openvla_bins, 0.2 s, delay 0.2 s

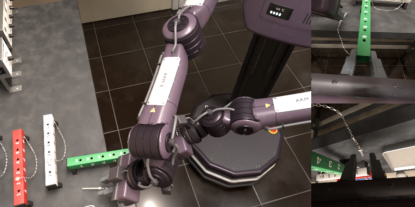R -132 216 763, -69 38 62, -7 81 -58, 24. L -23 132 824, -85 42 31, -19 -81 56, 24. Camera 1639, 1 -57 -82

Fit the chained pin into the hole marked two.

128 128 128 128 128 128 56 128 128 128 128 128 128 0
